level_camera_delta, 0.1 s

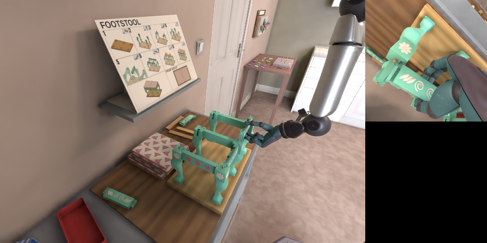R 274 436 613, -84 1 54, 5 100 7, 33, tips 16 22 124, 24 70 125, 6 70 125, -10 43 56, -22 42 51. Base. Camera 659, 1 55 84, 100 -1 0

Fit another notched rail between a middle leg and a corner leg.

R497500498500500500485t501516496i499491498m500491497r500499500l501500500
